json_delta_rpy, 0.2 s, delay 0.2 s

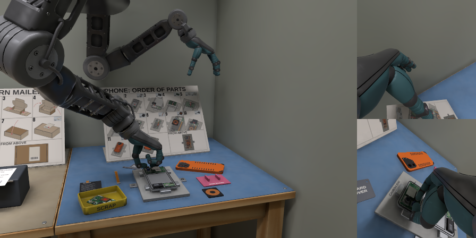R 142 28 32, -1 0 -100, 100 0 -1, 0, tips 17 35 107, 18 58 108, 6 43 74, -10 40 66. L 402 220 328, 0 0 -100, -100 0 0, 96, tips 15 12 123, 21 -106 124, 4 -106 125, -13 -107 122. Base. Camera -23 -805 368, 30 93 -20, 95 -30 1

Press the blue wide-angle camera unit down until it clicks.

{"right": {"position": {"x": 0.0, "y": 0.0, "z": -2.0}, "thumb": {"thumb_x": 0.0, "thumb_y": 1.0, "thumb_z": -0.1}}}
